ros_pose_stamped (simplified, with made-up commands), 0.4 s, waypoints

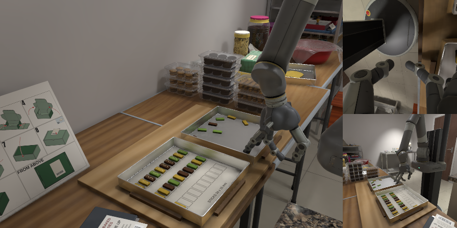R 276 35 60, -27 -13 -95, 96 -4 -27, 26, tips 0 -26 176, 30 126 155, 0 23 178, -30 124 157. Camera -60 897 608, 63 -65 -43, -72 -69 -1
pose: {position: {x: 0.2757, y: 0.0350, z: 0.0595}, orientation: {x: -0.707, y: -0.691, z: 0.145, w: 0.048}}
gripper: {position: 0.0260}
thumb: {thumb_x: 0.0000, thumb_y: -0.0259, thumb_z: 0.1760}
index: {index_x: 0.0303, index_y: 0.1261, index_z: 0.1553}
middle: {middle_x: 0.0000, middle_y: 0.0234, middle_z: 0.1779}
ring: {ring_x: -0.0303, ring_y: 0.1244, ring_z: 0.1570}

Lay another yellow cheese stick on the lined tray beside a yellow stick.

pose: {position: {x: 0.2776, y: 0.0206, z: 0.0676}, orientation: {x: -0.710, y: -0.687, z: 0.149, w: 0.051}}
gripper: {position: 0.0258}
thumb: {thumb_x: 0.0000, thumb_y: -0.0260, thumb_z: 0.1759}
index: {index_x: 0.0303, index_y: 0.1241, index_z: 0.1582}
middle: {middle_x: 0.0000, middle_y: 0.0232, middle_z: 0.1778}
ring: {ring_x: -0.0303, ring_y: 0.1247, ring_z: 0.1567}
